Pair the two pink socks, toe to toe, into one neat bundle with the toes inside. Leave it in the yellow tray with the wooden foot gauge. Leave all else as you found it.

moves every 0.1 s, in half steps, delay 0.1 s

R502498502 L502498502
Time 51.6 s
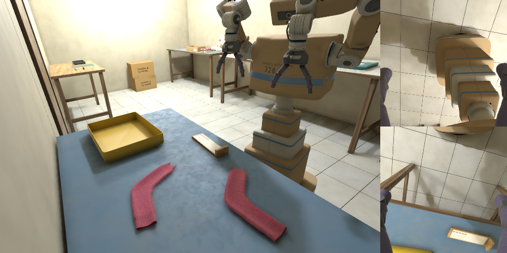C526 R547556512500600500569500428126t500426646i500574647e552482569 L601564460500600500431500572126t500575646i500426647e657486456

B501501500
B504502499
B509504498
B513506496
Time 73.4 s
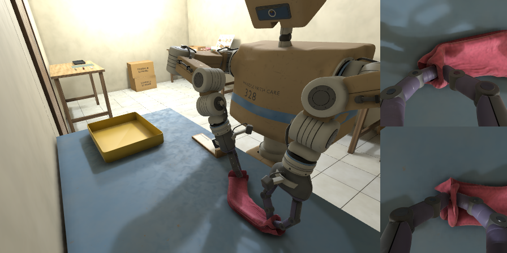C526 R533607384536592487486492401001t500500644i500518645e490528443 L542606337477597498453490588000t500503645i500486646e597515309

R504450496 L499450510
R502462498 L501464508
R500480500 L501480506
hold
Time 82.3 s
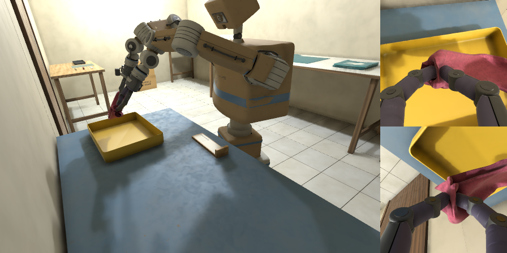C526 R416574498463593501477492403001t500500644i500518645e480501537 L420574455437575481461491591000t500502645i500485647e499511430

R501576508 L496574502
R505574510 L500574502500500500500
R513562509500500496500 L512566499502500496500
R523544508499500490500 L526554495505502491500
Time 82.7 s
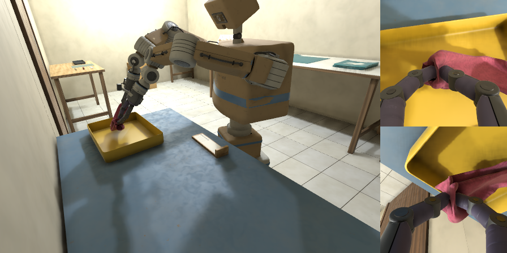C526 R415590500463593502477492403001t500500644i500518645e474509540 L419590456437575480460491591000t500502645i500485647e496520431

R528528503498498486500 L531542493505502489500
R526516499500498486500 L531532493505502487500
R520508498505498487500 L530524495505500489500
R518504496505498487500 L528520495505500489500
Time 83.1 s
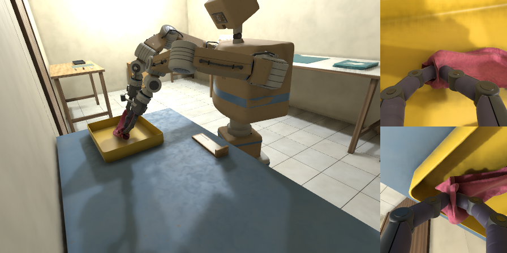C526 R421598500472596501477495403001t500500644i500518645e472512540 L425601455443581484461491592000t500502645i500485647e494525426

R518502496505498487500 L526518495505502489500
R516502496505498489500 L522514498503502492500
L514508498
hold
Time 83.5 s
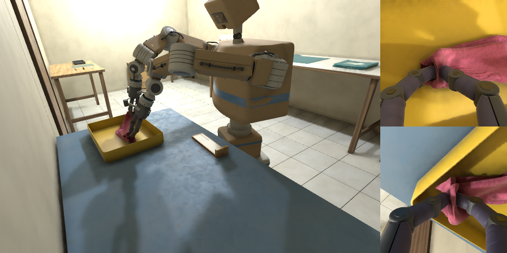C526 R423599500479598504479499402001t500500644i500518645e473514537 L429605454448584486461490591000t500502645i500485647e494526423

hold
hold
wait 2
R504496502 L504496502
hold
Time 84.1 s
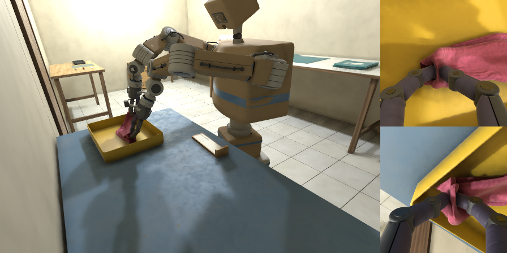C526 R423599500480598504479500402001t500500644i500518645e473514536 L429605454448584486461490591000t500502645i500485647e494526423

hold
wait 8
L504496496t500484490i500531483
L507496491t500503498i500512494
L509496489t500521501i500491499
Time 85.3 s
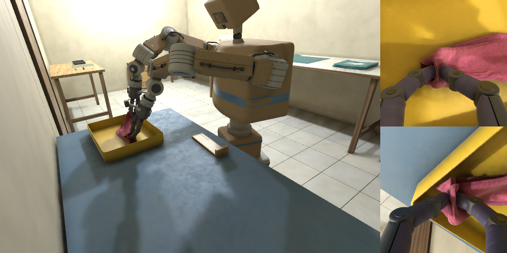C526 R424599500480598504479500402001t500500644i500518645e473514537 L430605454448584486461490591000t500502645i500485647e494526423

L507494487t500527502i500483500
L507494487t500528501i500478501
L507494487t500514500i500487501
L507496487t500504500i500495501
